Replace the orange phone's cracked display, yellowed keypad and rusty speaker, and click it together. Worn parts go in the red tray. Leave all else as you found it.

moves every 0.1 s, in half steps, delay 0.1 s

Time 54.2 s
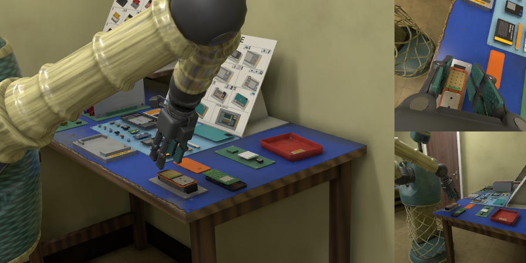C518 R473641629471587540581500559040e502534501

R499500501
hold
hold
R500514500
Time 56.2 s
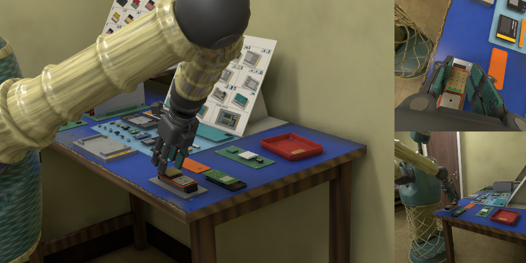C518 R475643630471587541581499559037e504536502

R575492545
R591498554e524532533
R597498560e523528540
R597500560500502500500
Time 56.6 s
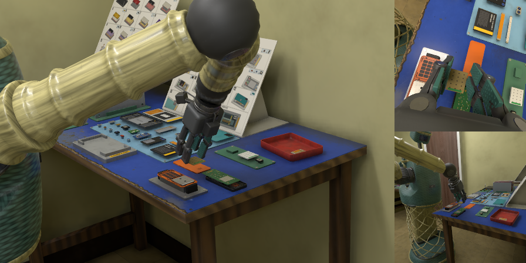C518 R494642641470586540581500559037e509542508

R595500558
R597500557
R597500557e518528551
R595500558
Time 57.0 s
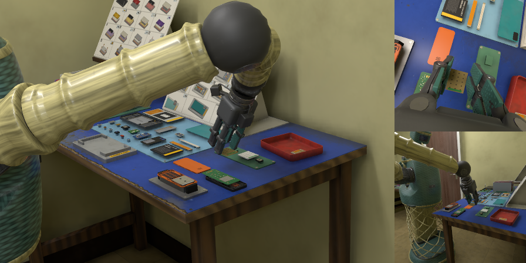C518 R515642653470586540581501559037e514550519

R597500560
R597500560501502499500
R597500560e511530566
R595500558
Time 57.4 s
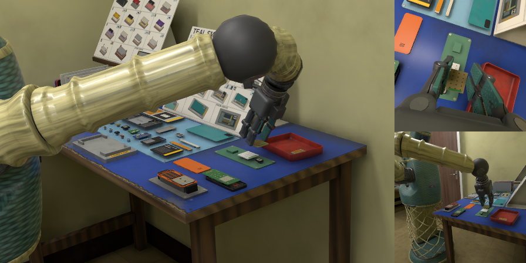C518 R533642664470586540581501558037e517556529

R589502556500502497500
R581504548
R557508535
R532510521
